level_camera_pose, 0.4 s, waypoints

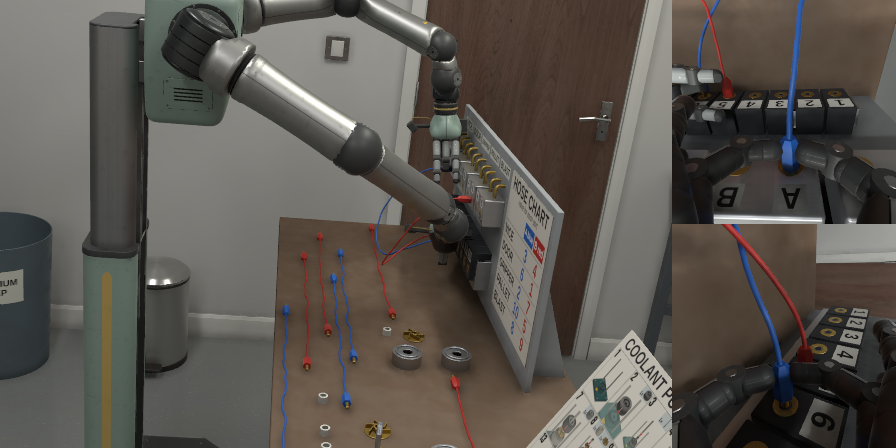R 328 738 1977, 8 48 87, -2 -87 49, 8, tips 0 -15 127, 23 78 145, 0 10 130, -23 86 142. L 332 598 2104, 12 99 -5, 8 4 100, 7, tips 0 17 128, 23 -77 145, 0 -8 129, -23 -88 140. Base. Camera 818, 3 34 94, 100 -9 0
R582685744508548587498413549008t500500500i500500500m500500500r500500500 L583650776512599495508504600007t500500500i500500500m500500500r500500500 B500500500

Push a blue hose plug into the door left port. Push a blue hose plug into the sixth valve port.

R584684743509548587498413549000t500516488m500478486r500502498 L585649775513599495509504600000t500483489m500522482
